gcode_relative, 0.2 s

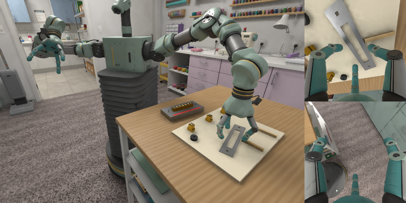R 418 -220 1026, 61 31 -73, 10 -95 -31, 142, tips 0 -82 147, 71 41 147, -71 41 147. L 426 626 819, -1 0 -100, 34 94 0, 70, tips 0 44 146, 37 -21 146, -37 -22 147. Base. Camera 946 503 1166, -85 -31 -43, -34 94 -1

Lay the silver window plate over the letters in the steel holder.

T2 G91 G1 X0.3 Y0.6 Z-9.8 A0.0 B-0.2 C0.0 S70.7
